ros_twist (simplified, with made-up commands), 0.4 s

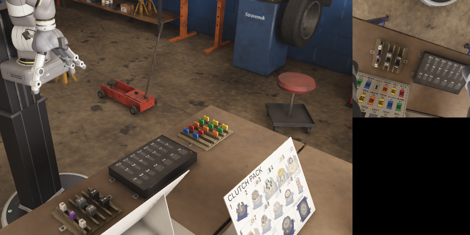R 448 -267 452, 0 0 -100, 0 100 0, 152, tips 0 -93 176, 30 117 164, 0 90 178, -30 117 164. Base. Camera 1315 -1108 983, -37 77 -52, 90 44 2

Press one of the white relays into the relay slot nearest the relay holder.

twist: {linear: {x: 0.000, y: 0.000, z: 0.000}, angular: {x: 0.00, y: 0.00, z: 0.00}}
gripper: {position: 0.152}
thumb: {thumb_x: 0.000, thumb_y: 0.000, thumb_z: 0.000}
index: {index_x: 0.000, index_y: 0.004, index_z: -0.003}
middle: {middle_x: 0.000, middle_y: 0.000, middle_z: 0.000}
ring: {ring_x: 0.000, ring_y: 0.004, ring_z: -0.003}
cmd_vel: {linear: {x: 0.143, y: 0.004}, angular: {z: 0.136}}
